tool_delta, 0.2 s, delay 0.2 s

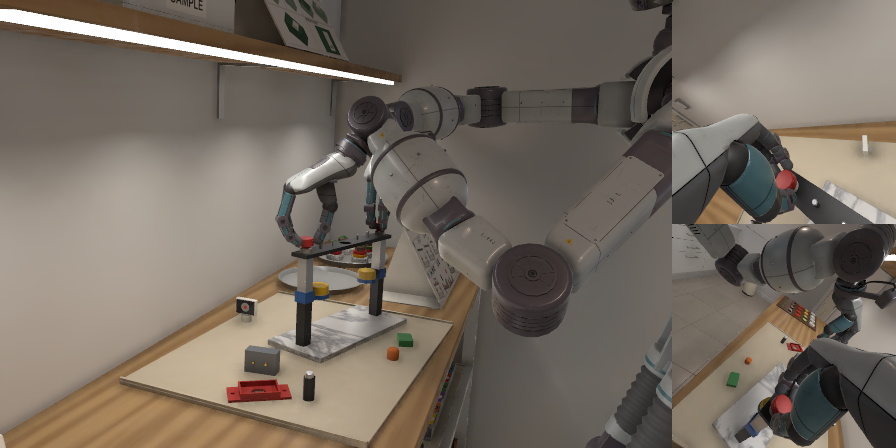R 115 263 1423, -1 100 0, -34 -1 -94, 25, tips 22 35 153, 34 80 155, 9 80 154. L -42 264 1216, 0 100 0, 94 0 34, 24, tips 21 -36 153, 34 -81 154, 9 -80 154. Base. Camera 1327, 1 19 98, 100 -5 0

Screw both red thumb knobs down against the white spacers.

R501501501501501544483t501511497i500495499m500494498 L498500501500498544484t502493499i499504500m500503499 B500500500
